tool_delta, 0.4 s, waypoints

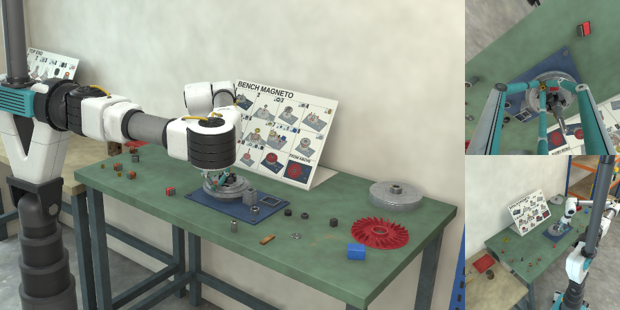R -46 723 1533, 14 97 18, 19 -20 96, 16, tips 0 -15 200, 12 8 200, -12 8 199. Base. Camera 791, 0 38 92, 100 -1 0

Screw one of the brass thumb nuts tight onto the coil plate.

R500500500500499559484t500509500i493496500m506497500 B500500500
